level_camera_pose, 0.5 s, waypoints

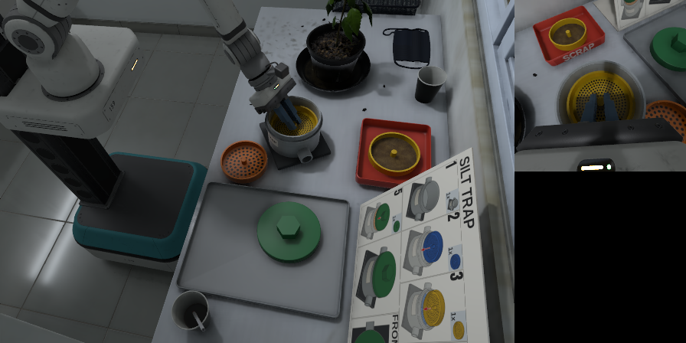R 25 748 626, 50 78 -39, -61 0 -79, 13. Base. Camera 819, -7 84 54, 100 9 0
R506687407550578461439500421013 B500500500

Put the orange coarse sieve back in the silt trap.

R506687407550578462439500421034
